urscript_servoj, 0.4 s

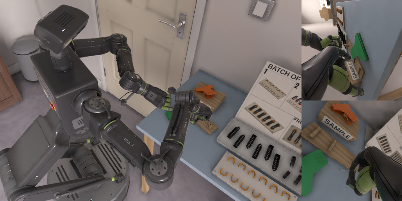R joints 80 85 -71 122 66 -74 35, 431 -391 52, -3 -16 -99, 100 2 -3, 0, tips 17 37 106, 19 51 107, 7 45 64, -10 42 58, -22 41 52. L joints 85 -9 -90 107 27 -77 16, 387 -223 57, 77 2 -63, -3 100 0, 59, tips 15 4 124, 15 -97 125, 7 -44 74, -10 -40 66, -22 -39 60. Torso joints 253. Base. Camera -155 -774 892, 43 53 -73, 81 -59 5
servoj([1.3889, 1.4767, -1.2322, 2.1233, 1.1592, -1.2966, 0.6058]) # right
rq_move(255) # right
set_thumb([0.017, 0.037, 0.106]) # right
set_index([0.019, 0.051, 0.107]) # right
set_middle([0.007, 0.045, 0.064]) # right
set_ring([-0.010, 0.042, 0.058]) # right
set_little([-0.022, 0.041, 0.052]) # right
servoj([1.4816, -0.1492, -1.5705, 1.8688, 0.4738, -1.3359, 0.2747]) # left
rq_move(97) # left
set_thumb([0.015, 0.004, 0.124]) # left
set_index([0.015, -0.097, 0.125]) # left
set_middle([0.007, -0.044, 0.074]) # left
set_ring([-0.010, -0.040, 0.066]) # left
set_little([-0.022, -0.039, 0.060]) # left
set_torso([0.253])
set_base([0.000, 0.000, 0.0000])

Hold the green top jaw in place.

servoj([1.3423, 1.5776, -1.2406, 2.1556, 1.2579, -1.1692, 0.8244]) # right
set_thumb([0.018, 0.040, 0.104]) # right
set_index([0.020, 0.047, 0.106]) # right
set_ring([-0.011, 0.042, 0.058]) # right
set_little([-0.021, 0.040, 0.053]) # right
servoj([1.4831, -0.1739, -1.5660, 1.8387, 0.4780, -1.3319, 0.2691]) # left
rq_move(98) # left
set_middle([0.007, -0.043, 0.074]) # left
set_little([-0.021, -0.039, 0.060]) # left
set_base([0.000, 0.000, 0.0003])
